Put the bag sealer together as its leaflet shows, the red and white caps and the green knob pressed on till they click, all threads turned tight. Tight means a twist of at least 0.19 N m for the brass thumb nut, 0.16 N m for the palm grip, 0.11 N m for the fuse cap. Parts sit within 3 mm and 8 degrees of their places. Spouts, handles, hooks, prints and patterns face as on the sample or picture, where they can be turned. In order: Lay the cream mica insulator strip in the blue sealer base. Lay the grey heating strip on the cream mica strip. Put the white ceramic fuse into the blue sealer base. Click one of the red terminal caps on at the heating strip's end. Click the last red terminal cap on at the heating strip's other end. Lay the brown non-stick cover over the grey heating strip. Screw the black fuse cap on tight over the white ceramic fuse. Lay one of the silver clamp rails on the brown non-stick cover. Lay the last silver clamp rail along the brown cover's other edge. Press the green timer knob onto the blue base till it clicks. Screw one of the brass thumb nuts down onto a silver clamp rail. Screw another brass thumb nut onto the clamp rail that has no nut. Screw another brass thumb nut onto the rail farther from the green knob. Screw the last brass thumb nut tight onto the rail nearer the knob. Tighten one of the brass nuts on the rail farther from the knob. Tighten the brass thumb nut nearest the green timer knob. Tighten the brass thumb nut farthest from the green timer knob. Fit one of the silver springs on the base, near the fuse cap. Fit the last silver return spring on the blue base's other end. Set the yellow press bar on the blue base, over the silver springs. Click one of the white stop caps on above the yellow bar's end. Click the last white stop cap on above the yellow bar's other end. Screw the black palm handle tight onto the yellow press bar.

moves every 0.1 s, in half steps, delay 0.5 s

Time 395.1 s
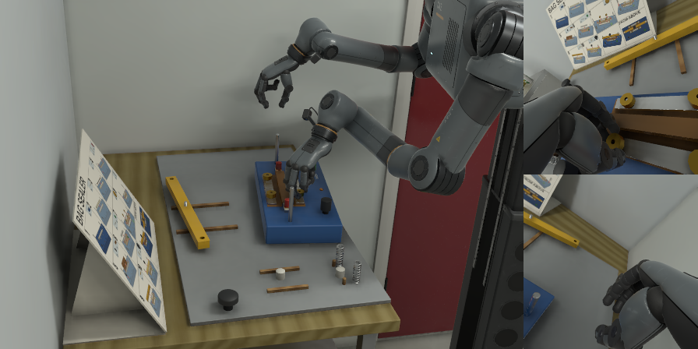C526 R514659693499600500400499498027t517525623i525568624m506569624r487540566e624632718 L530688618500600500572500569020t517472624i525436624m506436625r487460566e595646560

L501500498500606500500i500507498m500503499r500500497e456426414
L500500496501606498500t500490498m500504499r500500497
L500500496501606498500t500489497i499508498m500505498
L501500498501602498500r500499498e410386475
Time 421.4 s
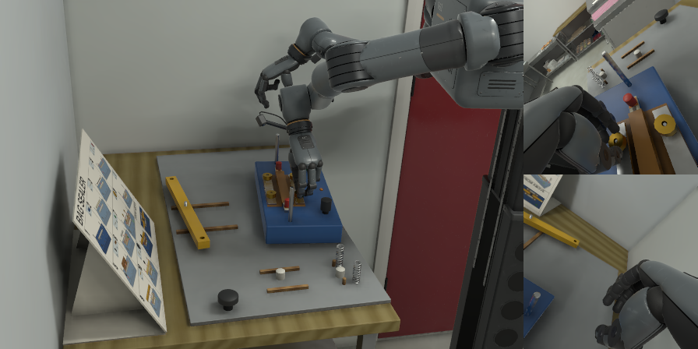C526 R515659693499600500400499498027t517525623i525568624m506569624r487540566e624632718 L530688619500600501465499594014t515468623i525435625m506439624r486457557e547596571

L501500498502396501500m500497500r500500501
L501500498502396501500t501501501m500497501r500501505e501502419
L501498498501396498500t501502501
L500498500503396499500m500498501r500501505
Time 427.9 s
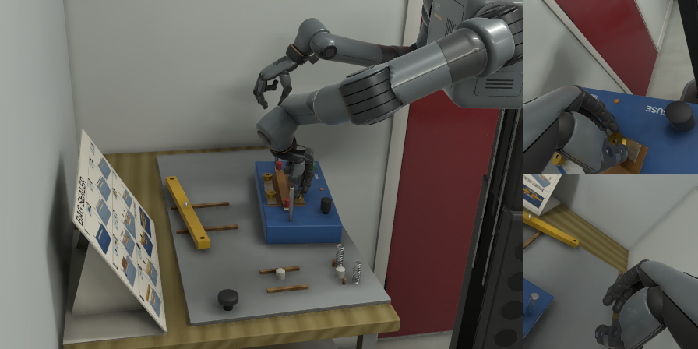C526 R514659693499600500400499498027t517525623i525568624m506569624r487540566e624632718 L529688619498600500450499414017t523470623i525434625m506440624r486457556e552596530

L505498504504446500500i500501500m500501501r500500505
L502498501504448502500t499500500e568592461
L498498499501454503500t499500500
L498506499499472502500
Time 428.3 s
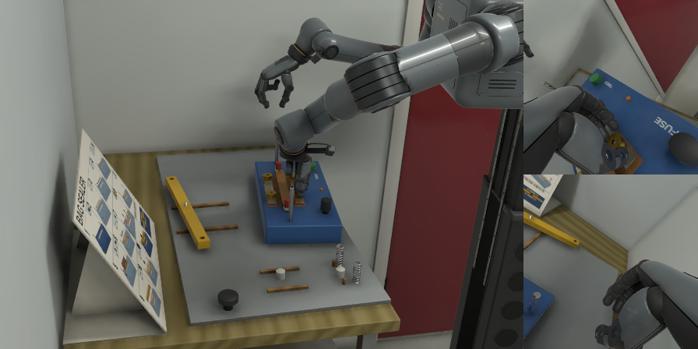C526 R515659693499600500400499498027t517525623i525568624m506569624r487540566e624632718 L530688618498600498487498401025t521474623i526430625m506433623r487459559e552590526

L497514501
hold
L500504500
hold
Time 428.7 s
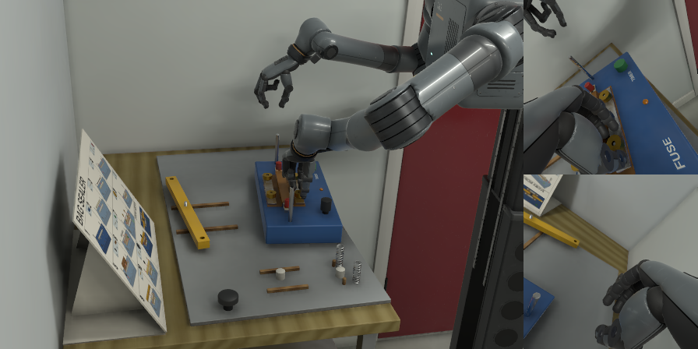C526 R514659693499600500400499498027t517525623i525568624m506569624r487540566e624632718 L530687618500600499527499404027t518475624i525431625m506431625r487460566e563604518

hold
L500500500502500501500t500498500i500502500m500502500
Lt500495500i500505500m500505500
hold
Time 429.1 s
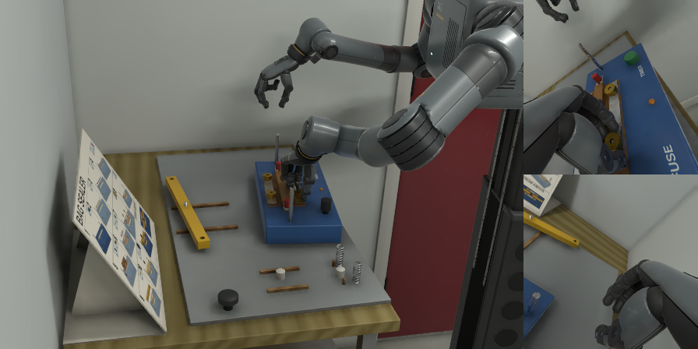C526 R514659693499600500400499498027t517525623i525568624m506569624r487540566e624632718 L530689618499600499539499408027t517475624i525432625m506431625r487460566e568611517

Lt500496500i500505500m500505500
Lt500501500i500505500m500505500
L501500498500504500500t500493498i500503499m500504499
L501500498501516498500t502476492i499511496m500511495r500500498
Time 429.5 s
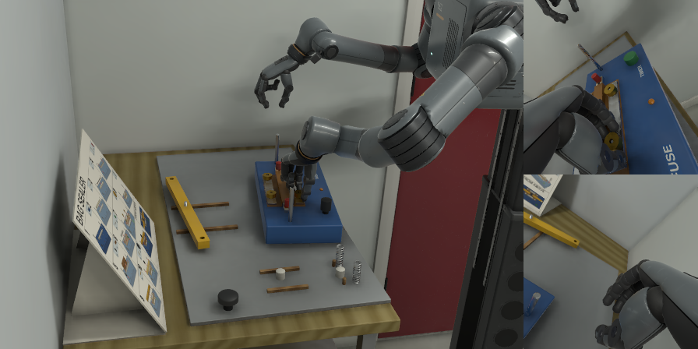C526 R514659693499600500400499498027t517525623i525568624m506569624r487540566e624632718 L530689618499600500539500408026t517475624i525432625m506432625r487460566e568611517

L501500498501526498500t505462482i499518492m500517490r500500497
L500500500500530500500t506459479i498521491m500520489
L500498500500530500500i498521491m500521489r500500497
L500498500500530500500t503460479m500520490r500500497
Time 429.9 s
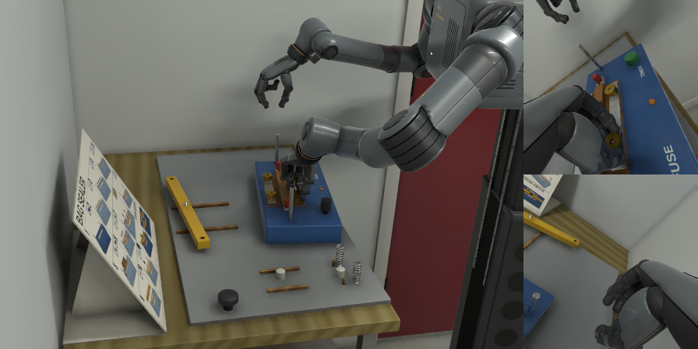C526 R514659693499600500400499498027t517525623i525568624m506569624r487540566e624632718 L530689618499600500539500408019t517472624i525437625m506436625r487460566e568611517

L502498501500530500500i498522491
L502498501500532500500r500500497
L500500500498532499500
L500498500498532499500
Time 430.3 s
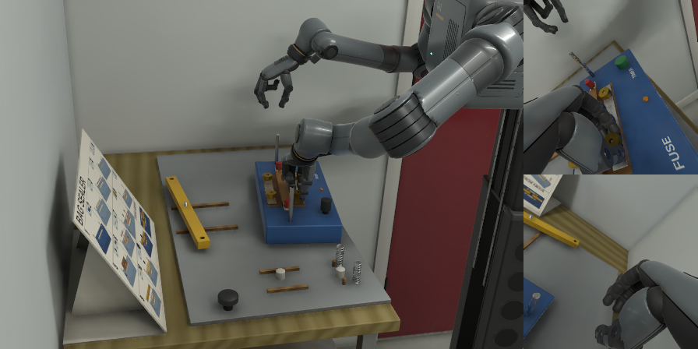C526 R514659693499600500400499498027t517525623i525568624m506569624r487540566e624632718 L530689618499600500520500402014t519468623i525438624m506438624r487459564e560601519

L503498499499532502500t497461480i498523490m500517491r500499498
L503498499499532502500
L500498500500530500500
L500498500501520498500t495463480m500518491r500499498
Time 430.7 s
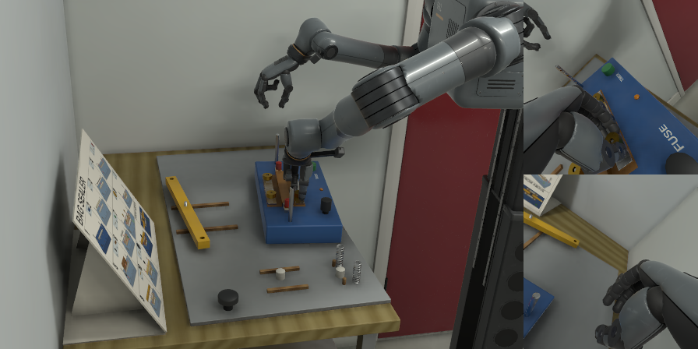C526 R514659693499600500400499498027t517525623i525568624m506569624r487540566e624632718 L529689618499600500498500400013t523467623i525437625m506439624r487459560e553591526

hold
Lt493463480r500499499
hold
hold
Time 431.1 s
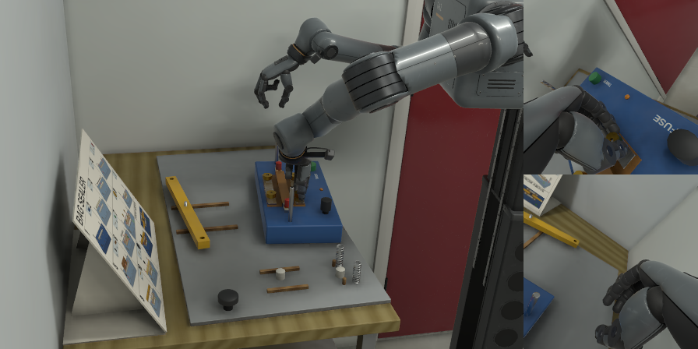C526 R514659693499600500400499498027t517525623i525568624m506569624r487540566e624632718 L530689618498600500478500402011t524466623i525438624m506439624r487459558e551590528

Lt492463480
L502498501
L501496503
Lt491463480i498522491
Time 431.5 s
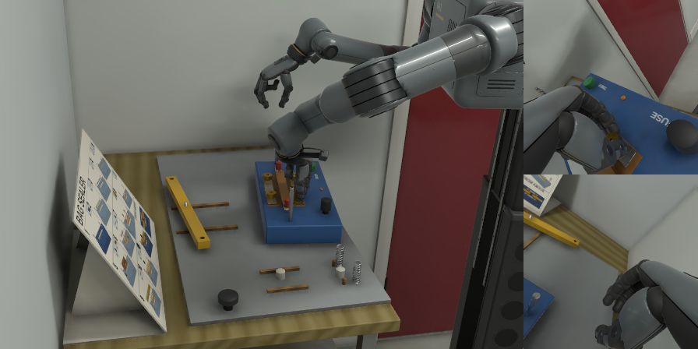C526 R514659693499600500400499498027t517525623i525568624m506569624r487540566e624632718 L530689618499600500471500404011t525466623i525438624m506439624r486458556e552592529

hold
hold
Lt496480492i499511496m500510495
Lt501500500i500499500m500501500
Lt501501500m500499500
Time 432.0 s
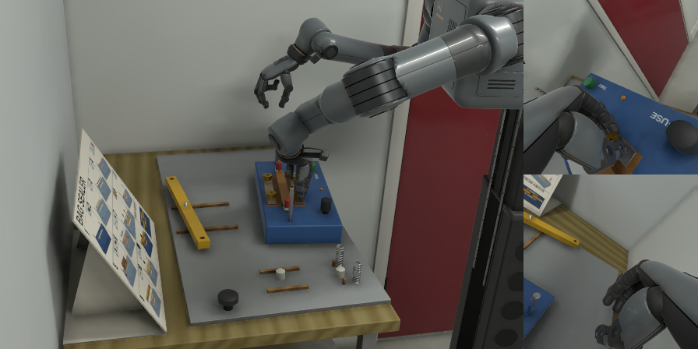C526 R514659693499600500400499498027t517525623i525568624m506569624r487540566e624632718 L530689618499600500471500404011t524466623i525438624m506439624r486457557e552592529

Lt500501500i500498500
Lt499501500i500498500m500498500
Li500497500m500498500
Lt496506500i501494500m500494500r500501504
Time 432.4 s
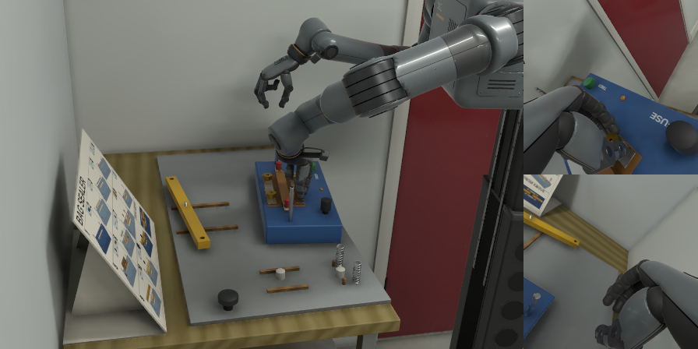C526 R514659693499600500400499498027t517525623i525568624m506569624r487540566e624632718 L530689618499600500471500404012t523467623i525438624m506438624r486457557e552592529

Lt493506500i500496500m500494500r500502506
Lt491506500i500498500m500496500r500503507
Lt495502500m500499500r500501505
Lr500500504
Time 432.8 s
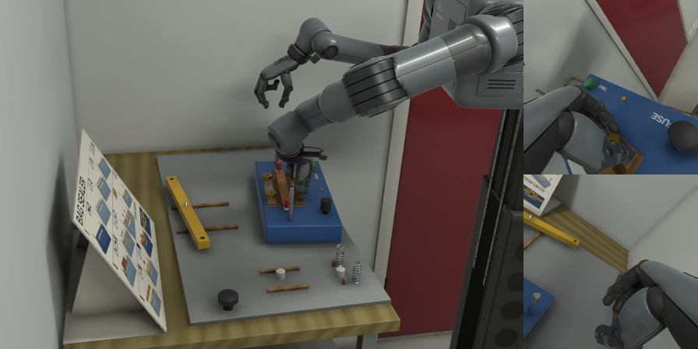C526 R514659693499600500400499498027t517525623i525568624m506569624r487540566e624632718 L530689619499600500470500405018t525470623i525435624m506436624r486457557e551592529

Lt500499500
Lr500500502
hold
R500496496500494500500 L501492498
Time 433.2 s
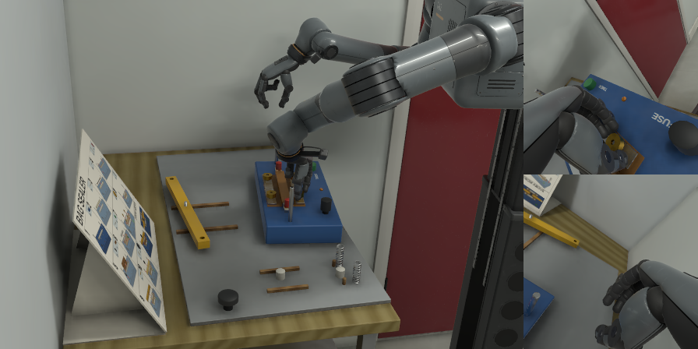C526 R514659693499600500400499498027t517525623i525568624m506569624r487540566e624632718 L530689619499600500470500405029t517476624i526431625m506431625r487460563e551592529

R499488488500486500500 L501476498
R499488473500472500500 L497456492500492500500e498458486
R497496454500454500500 L490436478500478500500e507440466
R496504441500442500500 L480428458499460502500e519430449
R496512437500438500500 L469436438500446500500e529428441
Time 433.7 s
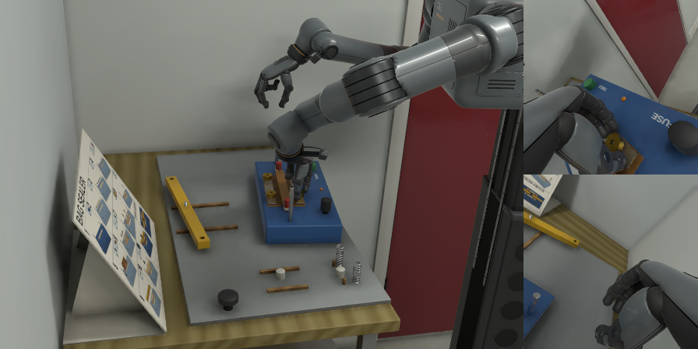C526 R514659693499600500400499498027t517525623i525568624m506569624r487540566e624632718 L530689619499600500470500405028t516476624i526431624m506431624r487460566e551592529

R497518435500434500500 L463444426501438498500e544444432
R494520436500432500500e450484508 L461450421501434498500
R495524438498434499500 L461460416501434498500
R496528437498434499500 L460466414500432500500
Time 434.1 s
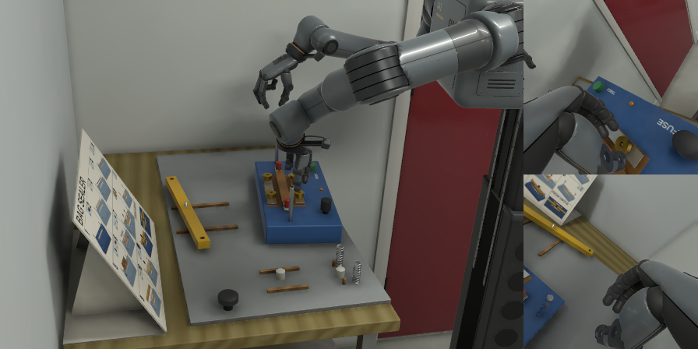C526 R514657687499600500403499476027t517525623i525568624m506569624r487540566e621629721 L529680616499600500477500403028t517476624i526431624m506431624r487460567e552584525

R495528438500434500500 L456468414500432500500
R495532438500434500500 L456476412500432500500
R494532440500434500500 L461484421500440500500
R496536441500434500500 L471492438500452500500
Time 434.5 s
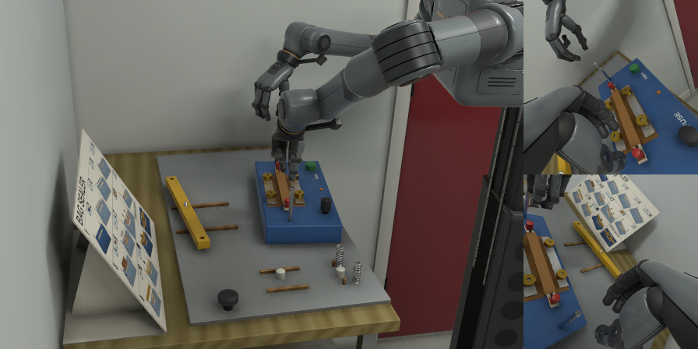C526 R513661673499600501426499433027t517525623i525568624m506569624r487540566e612625724 L521666601499600500522500402028t517476624i526431624m506431624r487460567e562572510

R495542443500434500500 L480498462500470500500
R495548443500434500500 L491502485500488500500
R496548452500442500500
R499546469500458500500 L500500500
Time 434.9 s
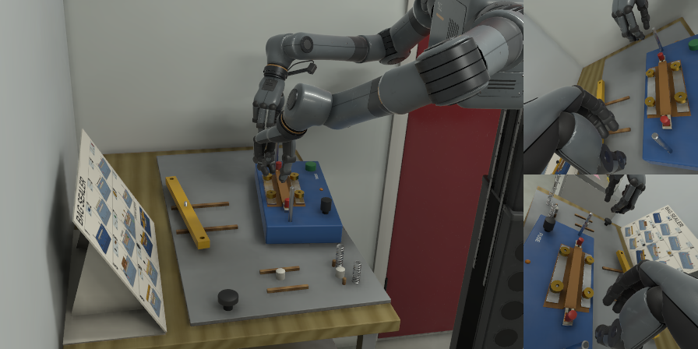C526 R512667659499600500468500405027t517525623i525568624m506569624r487540566e597624722 L512659582499600500567500426028t517476624i526431624m506431624r487460567e577575497

R500534485500474500500
R501514494
R500502500
hold
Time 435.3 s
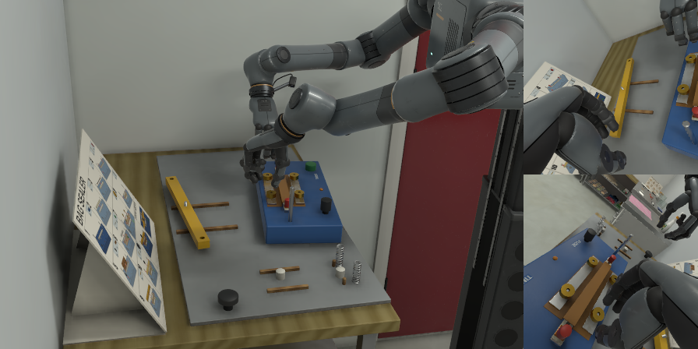C526 R511677646499600500518500402027t517525623i525568624m506569624r487540566e581625712 L507658573500600500583501444028t517476624i526431624m506431624r487460567e581576495

hold
hold
hold
L500502500
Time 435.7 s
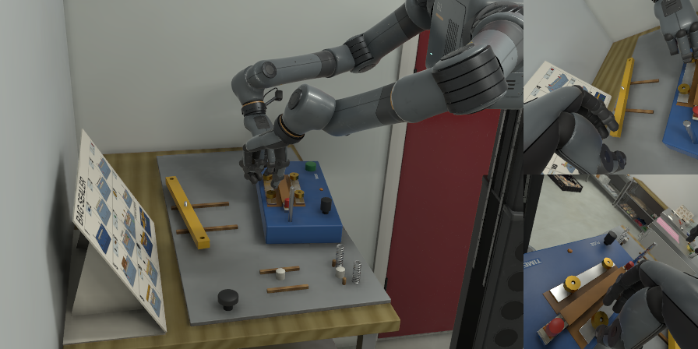C526 R510684642499600500539500408027t517525623i525568624m506569624r487540566e574626705 L507658573500600500583500444028t517476624i526431624m506431624r487460567e581576495

R500500500
hold
hold
R501510498
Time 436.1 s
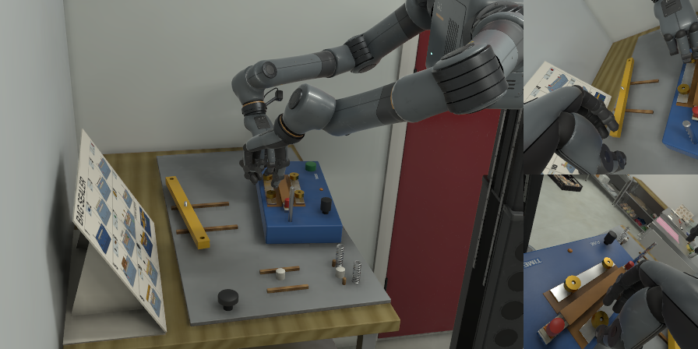C526 R510684642499600500539501408027t517525623i525568624m506569624r487540566e575626705 L507658573500600500583500444028t517476624i526431624m506431624r487460567e581576495

R501520498498498499500
R501524498
R500520500500500500500
R500512500
hold
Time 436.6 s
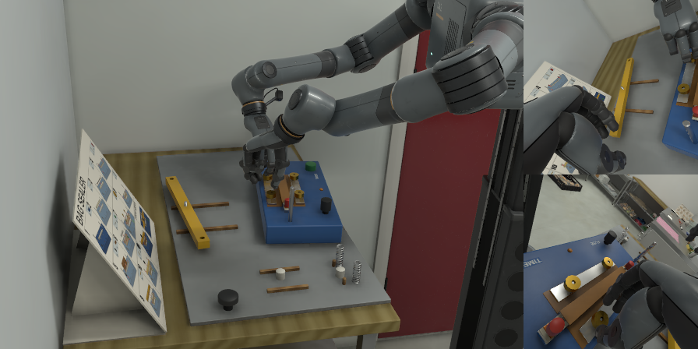C526 R510684642499600500539501408027t517525623i525568624m506569624r487540566e575626705 L507659573499600500583500444028t517476624i526431624m506431624r487460567e581577495

R502500501
hold
hold
hold
